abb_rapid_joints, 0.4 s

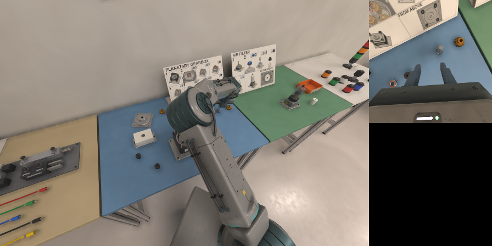R joints 114 -54 114 96 78 49 124, 634 272 123, 39 22 -90, 47 -88 -1, 46. Torso joints 482. Base. Head 26 50. Camera -7 184 689, 58 28 -77, 44 -90 0
MoveAbsJ [113.8,-54.4,114.2,96.4,77.8,49.4,124.2], vmax, fine, tool0;
g_MoveTo 46.1;
Set_torso [482.5];
Set_base [0.0,0.0,0.0];
Set_head [25.9,50.0];

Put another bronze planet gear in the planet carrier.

MoveAbsJ [128.0,-63.7,115.6,79.3,79.9,50.9,131.6], vmax, fine, tool0;
Set_base [0.3,0.0,0.0];
